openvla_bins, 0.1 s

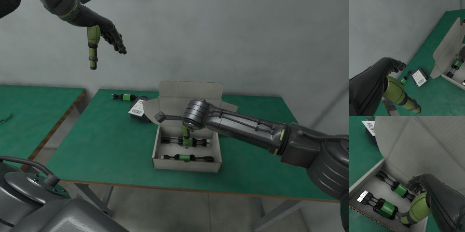R 47 83 631, 0 78 62, 2 -62 78, 69, tips 15 5 124, 21 89 125, 4 89 125, -13 89 122, -27 89 109. L -193 -175 476, 0 71 70, -48 61 -63, 96, tips 15 12 123, 21 -106 124, 4 -106 125, -13 -107 122, -28 -104 102. Base. Head 29 44. Camera 633, 0 -71 -70

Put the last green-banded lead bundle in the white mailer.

128 128 127 128 127 127 183 128 128 128 128 128 128 128 128 128 128 128 128 128 128 128 128 128 128 128 128 128 255 128 128 128 128 128 128 128 128 128 128 128 128 128 128 128 128 130 127 128 128
